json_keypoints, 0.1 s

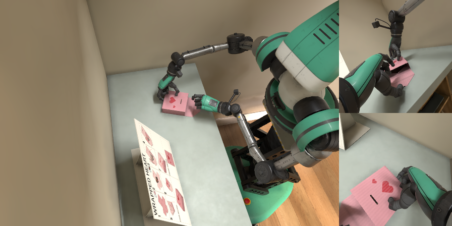R 498 -321 37, -24 30 -92, 97 7 -23, 41, tips 15 8 117, 15 85 118, 6 44 74, -10 40 66, -21 39 59. L 353 -254 45, 40 -49 -77, -75 31 -59, 41, tips 15 -8 117, 15 -85 118, 6 -44 75, -10 -40 66, -21 -39 59. Base. Camera 667 625 1263, -10 -56 -82, -99 17 0
{"right": {"points": [526.4, -357.6, 148.0, 468.3, -323.0, 44.3, 527.6, -319.0, 30.4], "thumb": [14.7, 8.5, 116.6], "index": [14.6, 85.5, 118.3], "middle": [5.9, 43.6, 73.8], "ring": [-10.1, 40.1, 65.8], "little": [-21.2, 39.2, 59.3]}, "left": {"points": [305.1, -195.2, 137.3, 330.2, -244.8, 26.6, 376.1, -263.7, 62.4], "thumb": [15.2, -8.3, 117.2], "index": [15.1, -85.2, 118.0], "middle": [5.8, -43.7, 74.6], "ring": [-10.0, -40.1, 66.5], "little": [-21.4, -38.7, 59.3]}, "base": [0.0, 0.0, 0.000]}

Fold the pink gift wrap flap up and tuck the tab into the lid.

{"right": {"points": [525.9, -357.5, 145.1, 468.8, -323.0, 40.9, 527.2, -319.0, 27.6], "thumb": [13.7, 8.5, 117.6], "index": [15.6, 84.5, 117.3], "ring": [-10.2, 40.1, 65.7], "little": [-21.5, 39.3, 58.4]}, "left": {"points": [305.9, -193.0, 123.5, 330.3, -242.5, 12.7, 377.2, -260.0, 47.6], "thumb": [15.2, -8.5, 117.3], "index": [15.1, -85.3, 117.3], "middle": [5.8, -43.7, 74.7], "ring": [-10.8, -40.2, 66.1], "little": [-20.9, -38.7, 60.0]}, "base": [0.1, 0.0, 0.000]}
